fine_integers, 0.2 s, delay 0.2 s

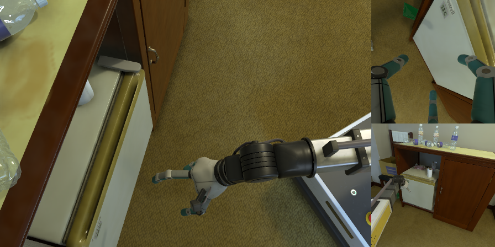R 725 -305 569, 60 -29 -75, -19 -96 22, 110, tips 0 -63 146, 55 32 147, -55 32 147. Camera 821 -146 1522, -19 -29 -94, -86 51 2
72498,-30475,56928,26994,-1601,9482,11043,0,-6320,14647,5462,3174,14653,-5484,3156,14651

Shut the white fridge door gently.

done
